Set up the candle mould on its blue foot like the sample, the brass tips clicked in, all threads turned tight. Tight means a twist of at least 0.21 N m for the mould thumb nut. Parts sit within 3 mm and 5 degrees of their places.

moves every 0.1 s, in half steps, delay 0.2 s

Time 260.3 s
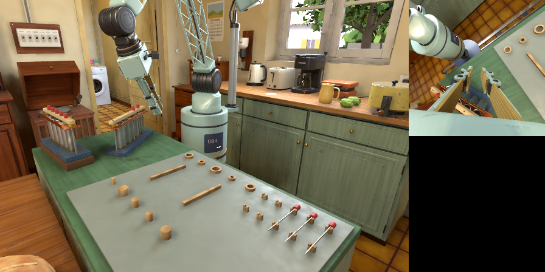C520 R454558486520590538505538408028e472402534

R570520436506484522500
R569520438504484521500
R573520433502484522500
R575522434501482524500
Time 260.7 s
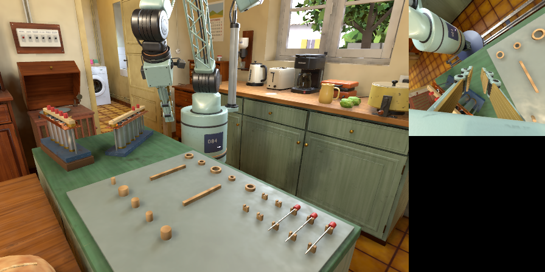C520 R471562471498589546509546411028e486407520

R579522429498480525500
R583524426496480526500
R586522423491480527500
R588526417489478528500
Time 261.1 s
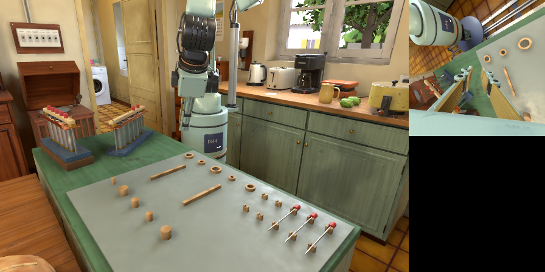C520 R488567455474586543512548413028e504414508

R593526415484474528500
R597528412482472527500
R597526412479472526500
R596528410475472524500
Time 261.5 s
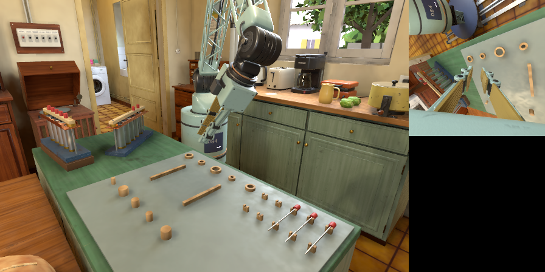C520 R505571439452582531518544412028e526424499

R595526412472470521500
R595526412471468518500
R595526412470468516500
R595528412469466511500
